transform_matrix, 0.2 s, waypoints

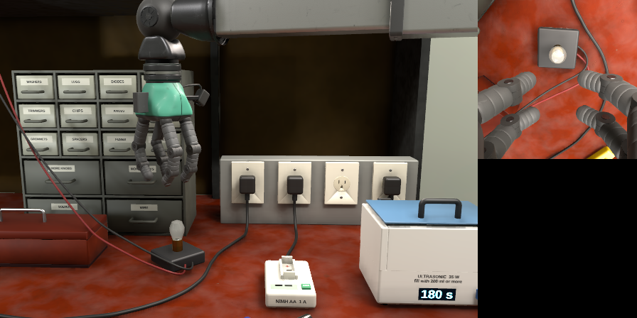R 490 -810 161, 0 1 -100, -5 100 1, 36, tips 18 -26 147, 18 26 146, -18 26 147, -18 -25 146. Camera 888 -193 316, -66 -73 -18, -74 67 0
matrix: -0.999 -0.051 -0.003 0.490 -0.051 0.999 0.005 -0.810 0.003 0.005 -1.000 0.161; gripper: 0.036; thumb: 0.018 -0.026 0.147; index: 0.018 0.026 0.146; middle: -0.018 0.026 0.147; ring: -0.018 -0.025 0.146

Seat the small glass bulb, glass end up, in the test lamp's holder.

done
